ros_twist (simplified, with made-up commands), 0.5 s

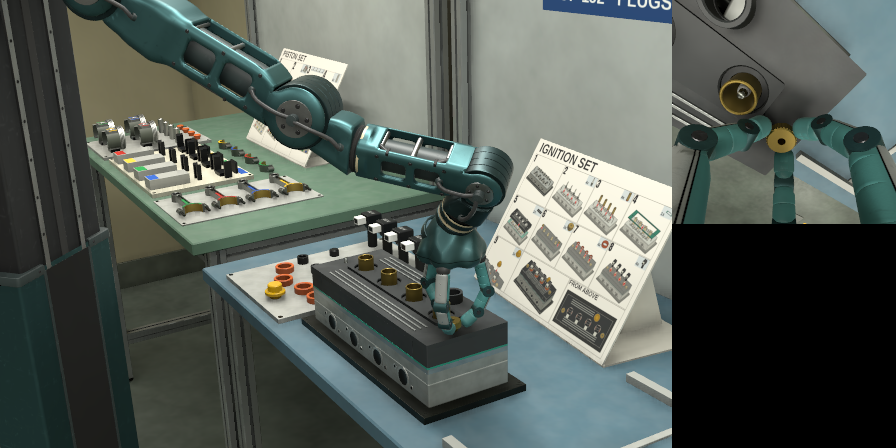R 557 81 124, 0 0 -100, 84 -54 0, 24, tips 0 -21 152, 15 9 151, -18 10 152. Base. Camera 909 -1139 715, -38 87 -33, 92 38 -6

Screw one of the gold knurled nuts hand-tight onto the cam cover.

twist: {linear: {x: 0.001, y: -0.001, z: -0.001}, angular: {x: 0.00, y: -0.01, z: -1.52}}
gripper: {position: 0.006}
thumb: {thumb_x: 0.000, thumb_y: 0.012, thumb_z: -0.004}
index: {index_x: -0.010, index_y: -0.006, index_z: -0.005}
middle: {middle_x: 0.011, middle_y: -0.007, middle_z: -0.007}
cmd_vel: {linear: {x: 0.000, y: 0.000}, angular: {z: 0.000}}
